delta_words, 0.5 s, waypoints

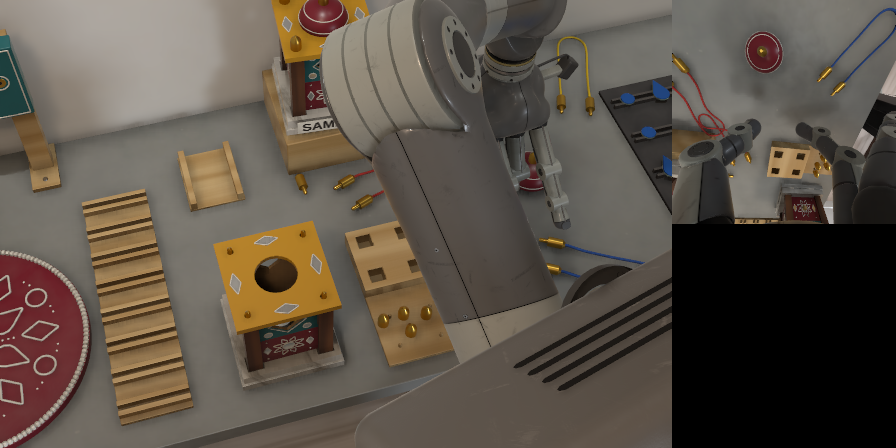R 212 997 794, 2 100 -6, 39 -6 -92, 47, tips 0 -44 176, 30 125 157, 0 26 178, -30 125 157. Base. Camera 1931, 1 82 57, 100 -1 0

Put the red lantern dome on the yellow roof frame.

R right 81 down 24 away 57 tipaway 1 close 22t500515499i500500500m500494499r500500500 B500500500
